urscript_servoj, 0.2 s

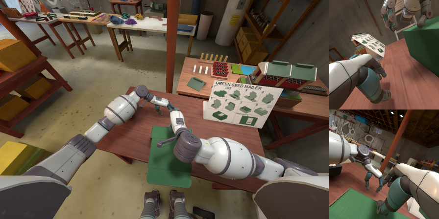R joints 30 41 -66 143 -21 -89 78, 435 -39 186, 37 14 -92, 93 -8 37, 60, tips 24 22 151, 30 102 154, 5 103 155. L joints 41 26 -43 86 87 -70 -58, 591 -10 49, -13 -26 -96, -2 97 -26, 46, tips 21 -25 153, 30 -90 155, 6 -91 155. Torso joints 554. Base. Head 0 54. Camera 119 0 745, 59 0 -81, 0 -100 0
servoj([0.5229, 0.7184, -1.1526, 2.5021, -0.3592, -1.5482, 1.3634]) # right
rq_move(126) # right
set_thumb([0.024, 0.022, 0.151]) # right
set_index([0.030, 0.102, 0.154]) # right
set_middle([0.005, 0.103, 0.155]) # right
servoj([0.7208, 0.4538, -0.7483, 1.5060, 1.5097, -1.2212, -1.0206]) # left
rq_move(157) # left
set_thumb([0.021, -0.025, 0.153]) # left
set_index([0.030, -0.090, 0.155]) # left
set_middle([0.006, -0.091, 0.155]) # left
set_torso([0.554])
set_base([0.000, 0.000, 0.0000])
set_head([0.0005, 0.9417])

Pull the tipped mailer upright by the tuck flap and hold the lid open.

servoj([0.5086, 0.7180, -1.1676, 2.4762, -0.4074, -1.5216, 1.3824]) # right
rq_move(72) # right
set_thumb([0.027, -0.002, 0.150]) # right
set_middle([0.005, 0.102, 0.154]) # right
servoj([0.7248, 0.4541, -0.7469, 1.5079, 1.5095, -1.2224, -1.0191]) # left
rq_move(158) # left
set_middle([0.006, -0.091, 0.154]) # left
set_torso([0.553])
set_base([0.000, 0.000, 0.0001])
